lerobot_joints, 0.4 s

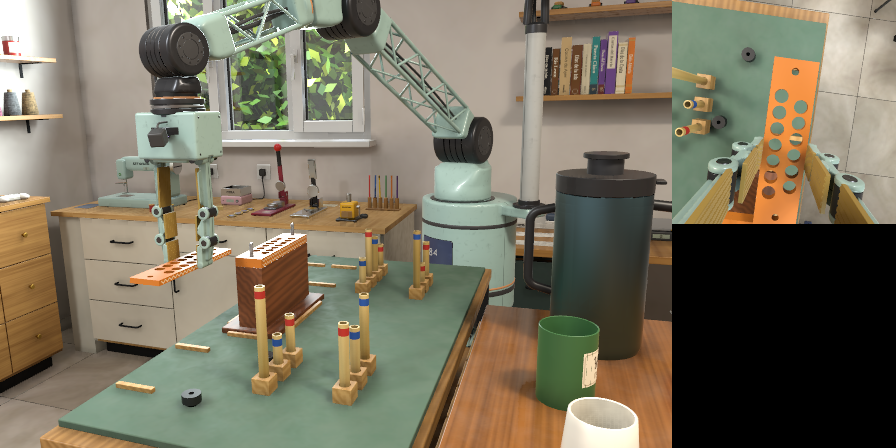R joints -17 57 52 0 70 -19, 1019 298 203, 2 1 -100, 58 -81 0, 54. Torso joints 175. Base. Camera 1356 1271 453, -55 -81 -20, -83 56 -3
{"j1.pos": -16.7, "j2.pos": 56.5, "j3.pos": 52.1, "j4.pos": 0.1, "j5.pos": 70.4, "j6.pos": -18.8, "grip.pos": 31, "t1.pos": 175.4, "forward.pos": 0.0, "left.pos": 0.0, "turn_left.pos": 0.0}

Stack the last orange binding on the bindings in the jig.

{"j1.pos": -16.2, "j2.pos": 46.0, "j3.pos": 70.8, "j4.pos": 0.2, "j5.pos": 63.2, "j6.pos": -19.4, "grip.pos": 25, "t1.pos": 175.3, "forward.pos": -0.1, "left.pos": 0.2, "turn_left.pos": 0.0}
